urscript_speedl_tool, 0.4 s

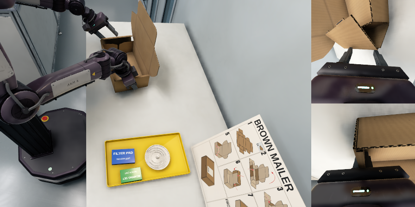R 12 717 561, 37 92 14, -37 1 93, 10. L -130 675 836, 67 74 6, -75 66 3, 65. Base. Camera 1589, 13 83 54, 99 -16 0

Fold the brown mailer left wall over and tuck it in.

speedl(in_tool([-0.001, 0.000, 0.001, 0.00, 0.00, 0.00]), a=5) # right
rq_move(240) # right
speedl(in_tool([0.069, -0.082, -0.027, -0.31, -0.19, 0.47]), a=5) # left
rq_move(104) # left
set_base([0.000, 0.000, 0.000])
